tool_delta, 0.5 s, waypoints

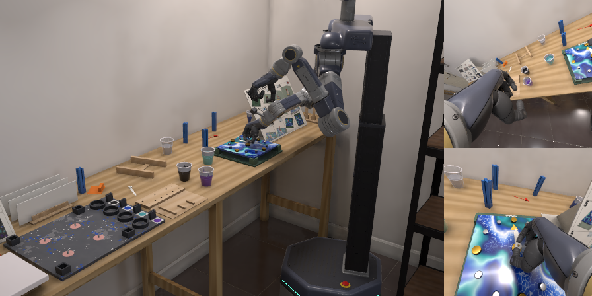R 122 878 2319, -32 93 -18, -47 0 88, 6, tips 17 28 107, 19 55 108, 6 44 66, -10 42 59, -22 41 53. L 159 570 1948, 0 100 0, 97 0 -26, 15, tips 17 -26 107, 17 -68 108, 6 -44 74, -10 -40 66, -21 -39 60. Base. Camera 934, 0 36 93, 100 0 0

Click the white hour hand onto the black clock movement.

R498501505500500500496t500502499i501496497m500500501r500500501l500501499 L500500500500500501501t500500500m500500499r500500500l500500500 B500500500
